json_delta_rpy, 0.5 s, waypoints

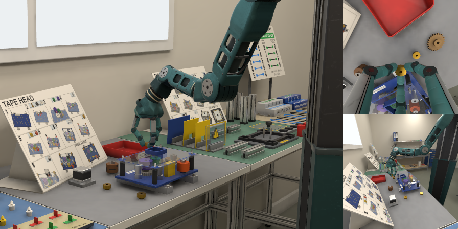R 416 -350 937, 1 -1 -100, -100 8 -1, 19, tips 0 -18 152, 15 9 152, -16 9 152. Base. Camera 201 1552 1401, 7 -98 -19, -100 -8 3

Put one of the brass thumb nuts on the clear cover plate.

{"arm": {"position": {"x": -20.5, "y": 18.6, "z": 36.3}, "rotation": {"roll": 0.3, "pitch": 0.3, "yaw": 20.3}, "grip": 0.03, "thumb": {"thumb_x": 0.0, "thumb_y": 11.4, "thumb_z": -5.7}, "index": {"index_x": -13.0, "index_y": -7.7, "index_z": -7.1}, "middle": {"middle_x": 14.4, "middle_y": -8.9, "middle_z": -8.3}}}
